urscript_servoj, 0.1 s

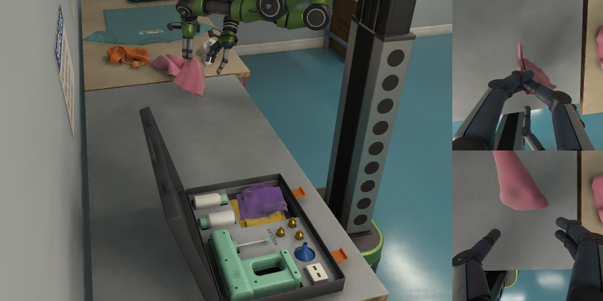R joints 30 -13 108 43 -100 48, 428 -302 136, 44 0 -90, 13 -99 6, 91, tips 0 -54 146, 12 53 147, -12 54 147. L joints -43 43 45 34 -67 109, 543 -269 195, 9 1 -100, -25 -97 -4, 0, tips 0 -1 142, 12 2 146, -12 -12 145. Torso joints 782. Base. Camera 757 1422 884, -18 -81 -56, -98 21 0
servoj([0.5273, -0.2238, 1.8819, 0.7541, -1.7384, 0.8314]) # right
rq_move(72) # right
set_thumb([0.000, -0.054, 0.146]) # right
set_index([0.012, 0.053, 0.147]) # right
set_middle([-0.012, 0.054, 0.147]) # right
servoj([-0.7457, 0.7449, 0.7811, 0.5861, -1.1727, 1.8955]) # left
rq_move(255) # left
set_thumb([0.000, -0.001, 0.142]) # left
set_index([0.012, 0.002, 0.146]) # left
set_middle([-0.012, -0.012, 0.145]) # left
set_torso([0.782])
set_base([0.000, 0.000, 0.0000])

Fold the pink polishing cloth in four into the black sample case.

servoj([0.5199, -0.2086, 1.8606, 0.7534, -1.7286, 0.8325]) # right
rq_move(70) # right
set_thumb([0.000, -0.055, 0.145]) # right
set_index([0.012, 0.054, 0.147]) # right
servoj([-0.7457, 0.7445, 0.7820, 0.5860, -1.1731, 1.8957]) # left
set_thumb([0.000, -0.020, 0.130]) # left
set_index([0.012, 0.020, 0.135]) # left
set_middle([-0.012, 0.000, 0.139]) # left
set_base([0.000, 0.000, -0.0001])
